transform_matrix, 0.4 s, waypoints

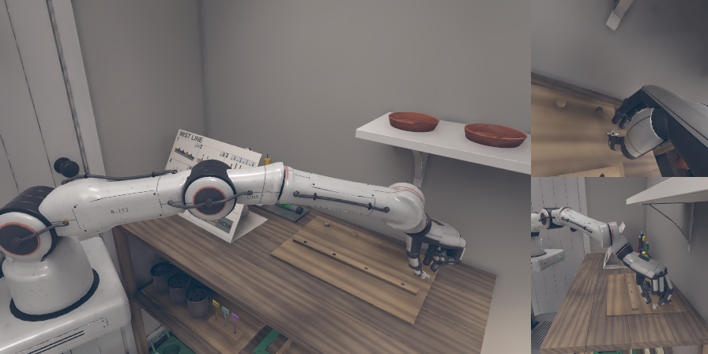R 890 -382 49, 14 -2 -99, 98 -16 14, 26, tips 21 42 177, 34 89 178, 9 90 178, -14 57 94, -30 56 85. Base. Camera 109 -727 639, 52 74 -41, 82 -57 2
matrix: 0.163 0.977 0.136 0.890 0.987 -0.162 -0.017 -0.382 0.006 0.137 -0.991 0.049; gripper: 0.026; thumb: 0.021 0.042 0.177; index: 0.034 0.089 0.178; middle: 0.009 0.090 0.178; ring: -0.014 0.057 0.094; little: -0.030 0.056 0.085
base: 0.000 0.000 0.000

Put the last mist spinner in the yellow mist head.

matrix: 0.164 0.977 0.137 0.889 0.987 -0.163 -0.017 -0.380 0.005 0.138 -0.990 0.032; thumb: 0.022 0.043 0.177; ring: -0.014 0.058 0.092
base: 0.000 0.000 -0.001
